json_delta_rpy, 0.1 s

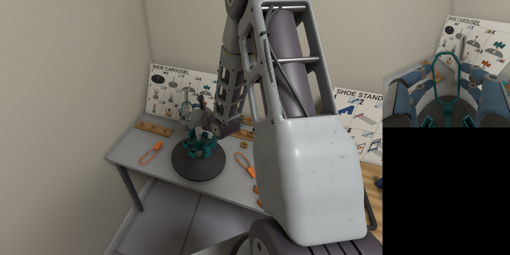R 850 -30 186, 89 21 -41, 22 -98 -2, 54, tips 18 -35 146, 18 35 146, -18 36 146, -18 -35 146. Base. Head -19 44. Camera 252 163 698, 68 -23 -69, -32 -95 0

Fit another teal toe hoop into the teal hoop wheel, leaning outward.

{"arm": {"position": {"x": 0.4, "y": -6.9, "z": 0.5}, "rotation": {"roll": 0.0, "pitch": 0.3, "yaw": -3.9}, "grip": 0.31}}
